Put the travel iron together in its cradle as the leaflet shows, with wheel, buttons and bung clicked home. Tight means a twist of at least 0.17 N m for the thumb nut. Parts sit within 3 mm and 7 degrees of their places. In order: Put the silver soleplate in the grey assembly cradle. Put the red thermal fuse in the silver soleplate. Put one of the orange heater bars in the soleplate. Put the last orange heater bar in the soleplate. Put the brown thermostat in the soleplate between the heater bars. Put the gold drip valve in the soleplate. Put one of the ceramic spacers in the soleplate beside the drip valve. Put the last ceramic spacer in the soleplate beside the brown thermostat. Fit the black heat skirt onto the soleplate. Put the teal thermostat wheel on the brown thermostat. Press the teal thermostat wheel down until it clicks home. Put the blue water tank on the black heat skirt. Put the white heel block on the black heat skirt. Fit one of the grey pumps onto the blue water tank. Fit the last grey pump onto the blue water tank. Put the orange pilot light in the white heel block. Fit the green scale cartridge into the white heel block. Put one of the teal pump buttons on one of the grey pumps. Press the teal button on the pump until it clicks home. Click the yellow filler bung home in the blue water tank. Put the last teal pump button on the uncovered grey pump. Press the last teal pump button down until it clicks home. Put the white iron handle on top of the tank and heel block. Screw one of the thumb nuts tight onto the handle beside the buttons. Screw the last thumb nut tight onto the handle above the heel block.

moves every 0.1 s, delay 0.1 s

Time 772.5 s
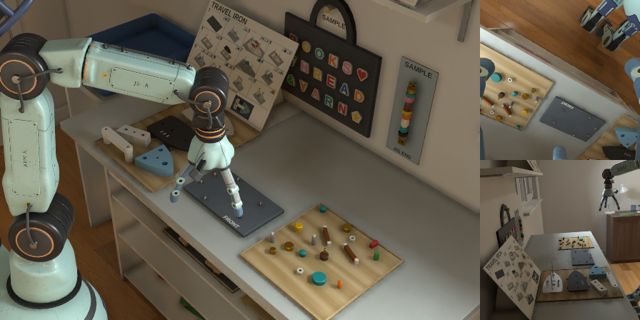C539 R486739519500600500433500574142t500418647i571541647m429541647e400666523

hold
B505501500
B516504499
B531507498
B545509497
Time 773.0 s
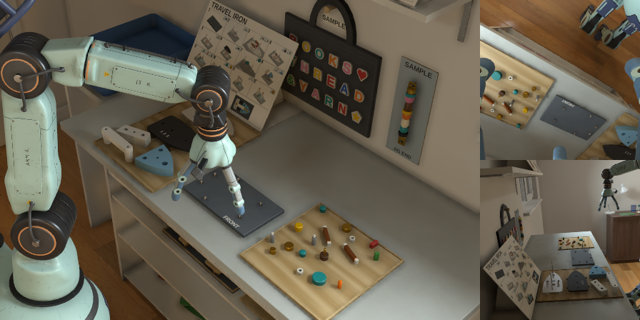C539 R490739524501600501433500574142t500418647i571541647m429541647e404666529

B553511496
B553512496
B549511497
B540508497
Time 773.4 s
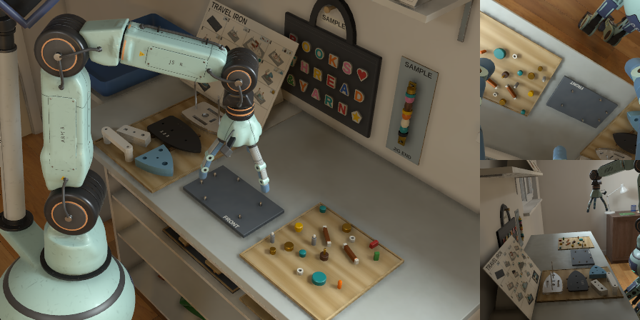C539 R505739544500600500434500575142t500418647i571541647m429541647e418666548

B526505498
B510502499
hold
hold
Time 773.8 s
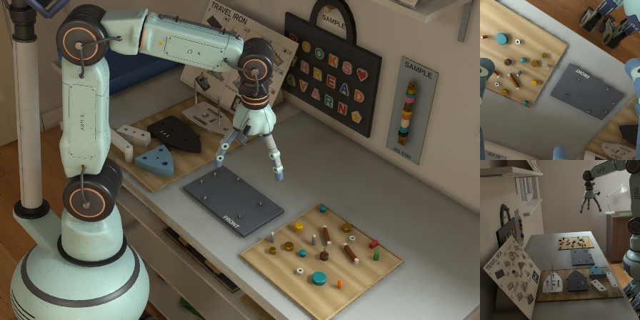C539 R508739548500600500434500575142t500418647i571541647m429541647e422666553

hold
hold
hold
hold
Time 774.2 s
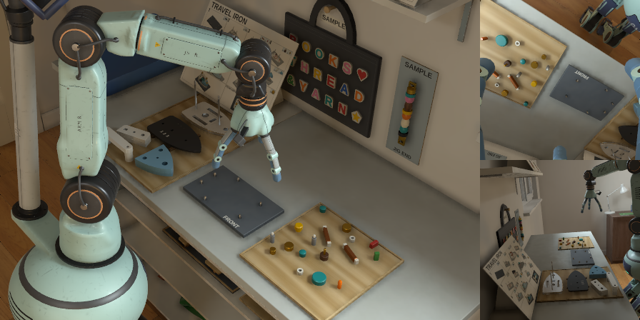C539 R508739547500600500434500575142t500418647i571541647m429541647e422666553

R499498504500503500500
R498496512500508500500
R495499524500517500500
R492504536500525500500
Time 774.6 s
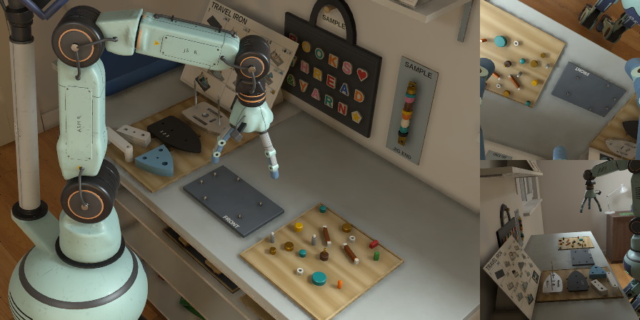C539 R507738553501600500445500583142t500418647i571541647m429541647e420666553

R491509544500530500500
R491512548501533500500
R490514550501535500500
R490514550501536500500
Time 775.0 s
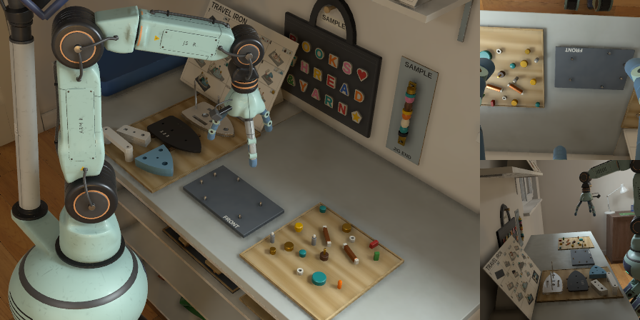C539 R503743573501600499490501600142t500418647i571541647m429541647e420666551

R490514550501535500500
R490514550501535500500
R490514550501535500500
R490514550501535500500
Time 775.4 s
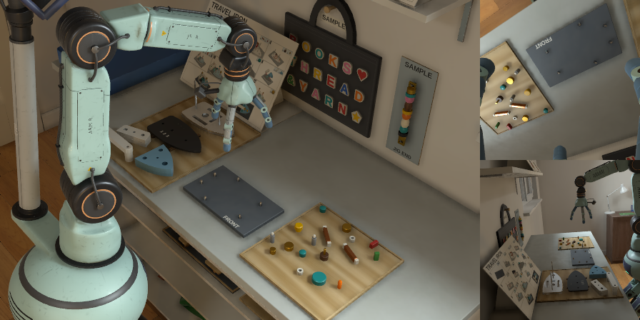C539 R499749595501600499541500591142t500418647i571541647m429541647e426666552

R490514551501535500500
R490514551502535500500
R490514551502536500500
R490514550501535501500
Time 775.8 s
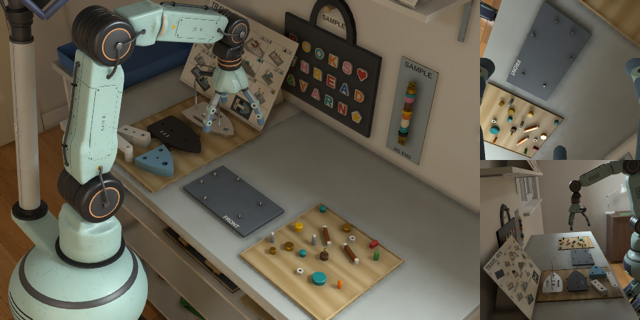C539 R494755619501600499585500552142t500418647i571541647m429541647e433669559

R490514550501535500500
R491515551501535500500
R490514551501535500500
R490514550501535500500
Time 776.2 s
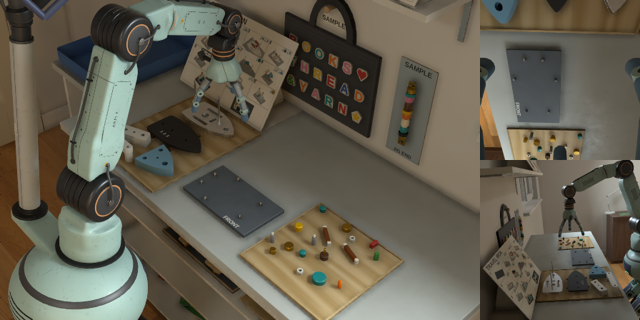C539 R490760638500600499600500509142t500418647i571541647m429541647e441674572

R491514550501535500500
R491514550501535500500
R491515550501535500500
R491515550501535500500
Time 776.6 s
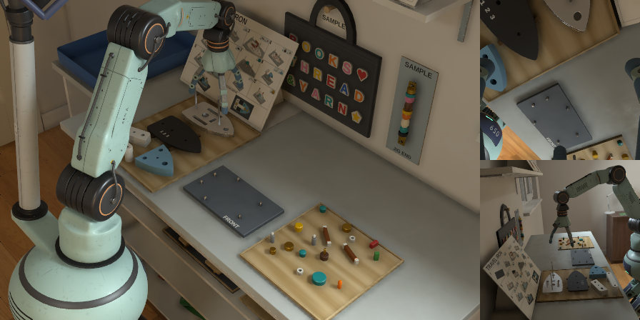C539 R486766660500600499590500457142t500418647i571541647m429541647e445682587

R491515550501535500500
R490515551501536500500
R490514551501535499500
R491514549501534499500
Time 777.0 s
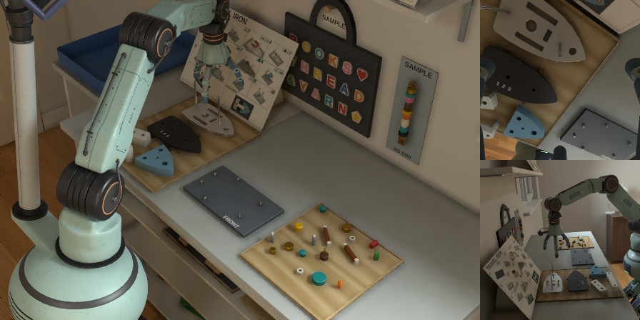C539 R482773684500600500551499414142t500418647i571541647m429541647e447695604

R492515545501532500500
R492515540501529500500
R494513528501520500500
R497510516500511500500
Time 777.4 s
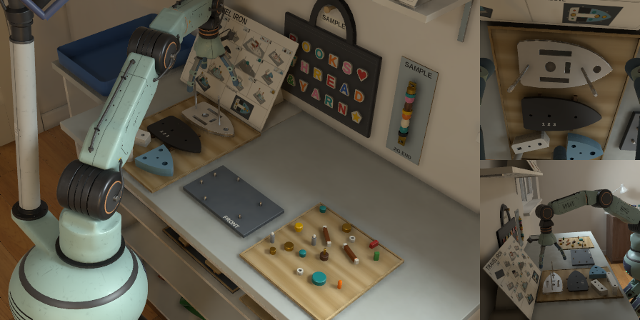C539 R479778699500600500519500402142t500418647i571541647m429541647e448712617

hold
R500501502501501500500
R500500500
hold
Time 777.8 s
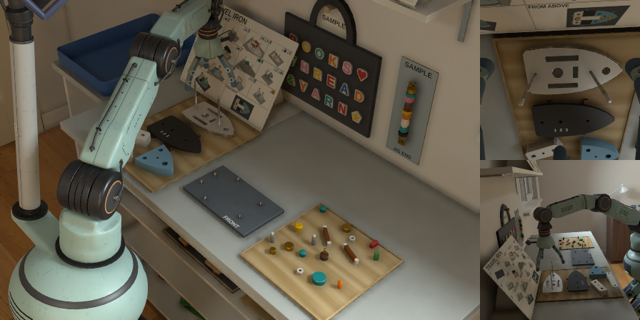C539 R479779700500600500515500401142t500418647i571541647m429541647e448715619

R500501500
R500508500
R500518500
R500530500
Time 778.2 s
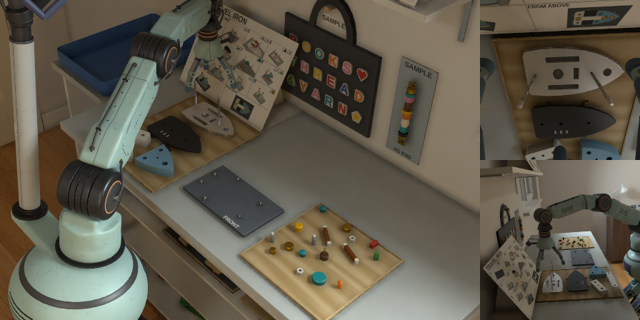C539 R479783700500600500515500401142t500418647i571541647m429541647e448715619

R500539500
R500544500
R501542500
R500539499
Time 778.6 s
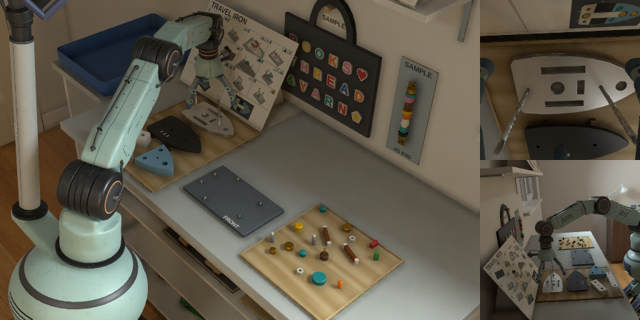C539 R479801700500600500515500401142t500418647i571541647m429541647e449719621

R500533499
R500524500
R500515500
R500506500
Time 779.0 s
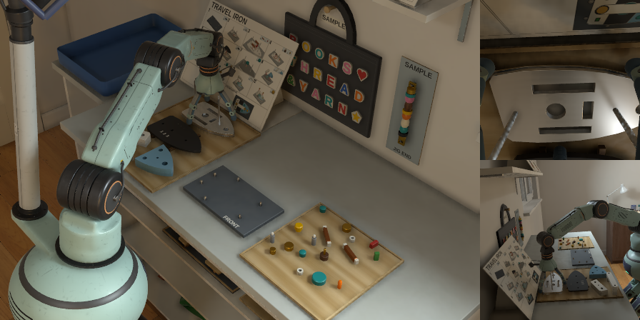C539 R479812700500600500515500401142t500418647i571541647m429541647e450723622

hold
hold
Rt500505500i495497500m505497500
R500500500t500512500i490494500m510494500
Rt500511500i490494500m510494500
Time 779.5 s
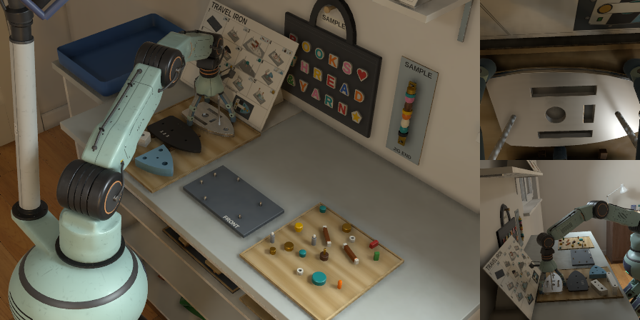C539 R479812700500600501515501401133t500425647i564536647m435538647e450723622

Rm503498500
Rt500506503i490496503m513492504
Rt500516504i477489504m527484504
Rt500524504i466483503m539477503
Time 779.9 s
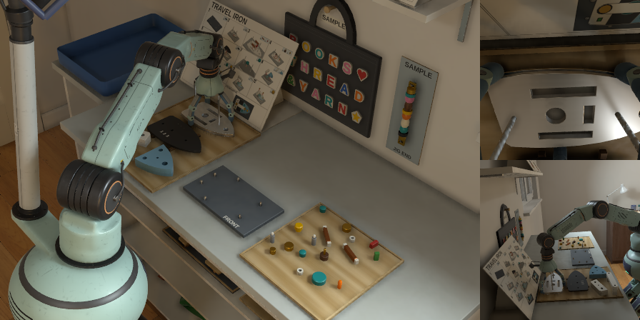C539 R479812700500600501515501401126t500429648i560532648m435538647e450723622

Ri468485502m538477502
Ri470491501m540476502
Ri471496500m537477502
R499502500499500501500i471497500m537476502
Ri470498500
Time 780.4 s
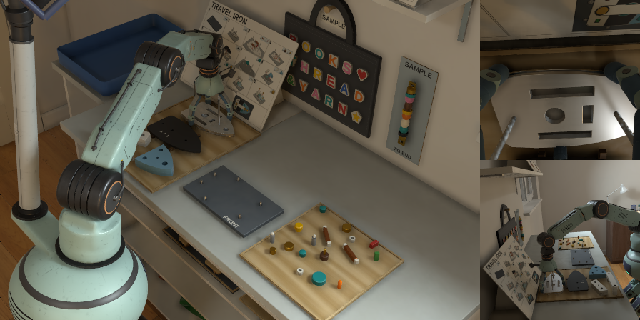C539 R479812700501600501515501401122t500432649i557527649m435538647e450723622

hold
R499501499t499519501i469500499m537474502
R499495497
R501488492t499518501i469501499
R504482478
